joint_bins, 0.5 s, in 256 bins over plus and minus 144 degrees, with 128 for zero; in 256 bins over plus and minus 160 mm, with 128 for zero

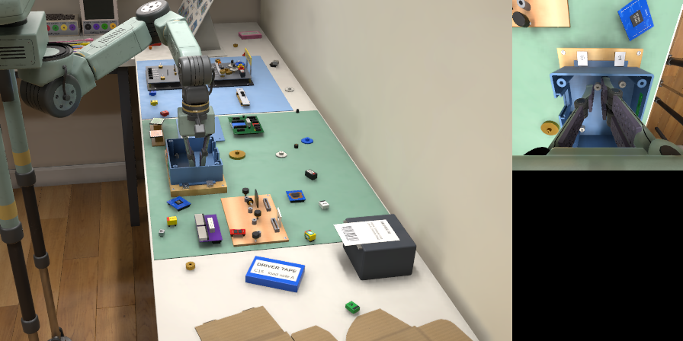R joints -43 107 83 127 72 85 5, 569 -149 831, 0 0 -100, -100 -1 0, 11. Torso joints 567. Base. Camera 437 -1542 1578, 17 86 -48, 98 -19 2

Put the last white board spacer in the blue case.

128 128 129 128 129 127 128 17 128 128 128 128
